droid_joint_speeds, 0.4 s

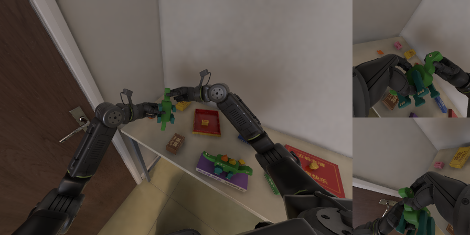R joints 41 35 -26 101 79 -53 82, 583 -82 279, -2 100 -9, 92 -2 -40, 14, tips 16 25 104, 15 55 105, 3 49 104, -8 36 47, -18 35 43. L joints 39 16 -32 105 54 -65 88, 547 -49 234, -10 -96 -26, -91 -2 41, 43, tips 8 -12 104, 18 -68 105, 5 -69 106, -8 -26 67, -17 -28 68. Torso joints 762. Base. Camera 135 -18 586, 70 -15 -70, -21 -98 0

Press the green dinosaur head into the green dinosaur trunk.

[0.11, -0.02, -0.01, -0.11, 0.09, -0.13, 0.03, 0.99, 0.000, 0.000, 0.000, 0.000, 0.000, 0.000, 0.000, 0.000, 0.000, 0.000, 0.000, 0.000, 0.000, 0.000, 0.000, 0.00, 0.00, 0.00, 0.00, 0.00, 0.00, 0.00, 0.65, 0.000, 0.000, 0.000, 0.000, 0.000, 0.000, 0.000, 0.000, 0.000, 0.000, 0.000, 0.000, 0.000, 0.000, 0.000, 0.000, 0.000, 0.000, 0.000]
